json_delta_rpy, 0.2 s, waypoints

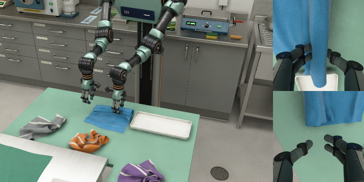R 599 -96 914, 0 -1 -100, 100 -2 0, 24, tips 0 -21 145, 12 20 146, -12 20 146. L 594 96 897, 0 0 -100, -100 3 0, 24, tips 0 23 146, 12 -19 147, -12 -18 147. Base. Camera 1762 703 1884, -77 -33 -55, -40 92 1

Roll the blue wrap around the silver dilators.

{"right": {"position": {"x": -0.7, "y": -0.1, "z": 0.4}, "rotation": {"roll": 0.0, "pitch": -0.2, "yaw": 0.0}, "thumb": {"thumb_x": 0.0, "thumb_y": -0.4, "thumb_z": -0.2}, "index": {"index_x": 0.0, "index_y": 0.7, "index_z": 0.0}, "middle": {"middle_x": 0.0, "middle_y": -0.1, "middle_z": 0.1}}, "left": {"position": {"x": 0.0, "y": 0.0, "z": 7.0}, "rotation": {"roll": -0.1, "pitch": -0.2, "yaw": 0.5}, "grip": 0.07, "thumb": {"thumb_x": 0.0, "thumb_y": -26.6, "thumb_z": -11.8}, "index": {"index_x": 0.0, "index_y": 20.7, "index_z": -7.9}, "middle": {"middle_x": 0.0, "middle_y": 20.7, "middle_z": -8.5}}, "base": {"forward": 0.9, "left": 0.5, "turn_left": 0.0}}
